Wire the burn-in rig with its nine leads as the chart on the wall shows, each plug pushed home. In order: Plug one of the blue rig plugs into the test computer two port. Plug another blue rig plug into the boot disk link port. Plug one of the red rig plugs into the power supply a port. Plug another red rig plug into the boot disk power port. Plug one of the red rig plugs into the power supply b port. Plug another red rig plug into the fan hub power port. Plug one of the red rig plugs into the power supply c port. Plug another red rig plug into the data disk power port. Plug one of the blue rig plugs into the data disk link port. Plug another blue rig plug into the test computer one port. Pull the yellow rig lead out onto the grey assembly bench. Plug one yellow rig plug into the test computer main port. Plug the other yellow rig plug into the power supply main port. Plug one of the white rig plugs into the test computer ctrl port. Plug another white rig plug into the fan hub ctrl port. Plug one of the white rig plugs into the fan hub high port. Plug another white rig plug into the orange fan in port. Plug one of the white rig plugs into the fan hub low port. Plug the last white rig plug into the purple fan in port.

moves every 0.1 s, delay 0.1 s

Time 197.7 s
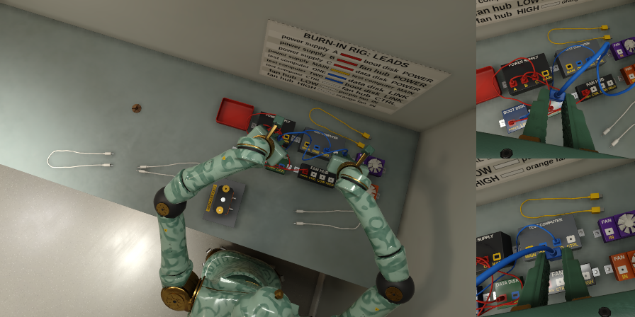C579 R590747301519582554594500466016e609714206 L536727310544582537565500424016e457719261

hold
hold
L502510497500497500500
L504523494500493500500
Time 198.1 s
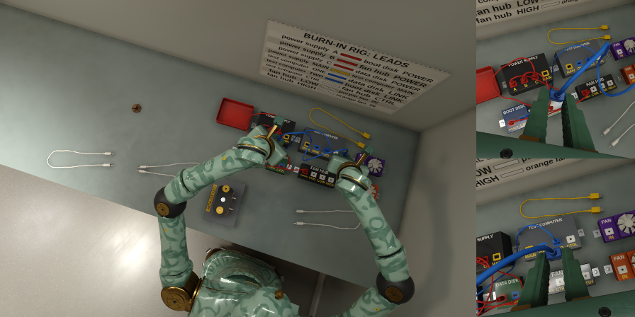C579 R590747301519582554594500466016e609714206 L536727310544582537565500424016e457719261

L507537492500490500500
L509545490500488500500
L509549489500486500500
L509550488500486500500
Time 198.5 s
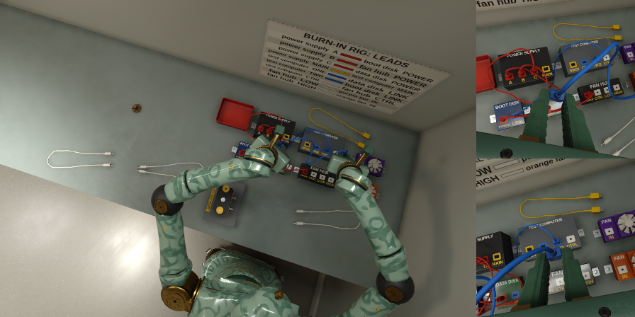C579 R590747301519582554594500466016e609714206 L539741307538582543574500433016e454722263

L509551488500486500500
L510550488500486500500
L510550488500486500500
L509550489500486500500
